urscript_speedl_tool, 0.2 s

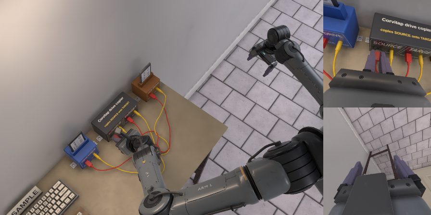R 458 1181 864, -11 99 1, 59 7 -80, 94. L -164 1240 529, -58 67 46, 62 0 79, 16. Base. Camera 2144, 1 88 48, 100 -2 0

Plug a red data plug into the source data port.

speedl(in_tool([0.000, 0.000, 0.000, 0.00, 0.00, 0.00]), a=5) # right
rq_move(0) # right
speedl(in_tool([0.015, 0.001, 0.015, 0.00, 0.00, 0.00]), a=5) # left
rq_move(255) # left
set_base([0.000, 0.000, 0.00])
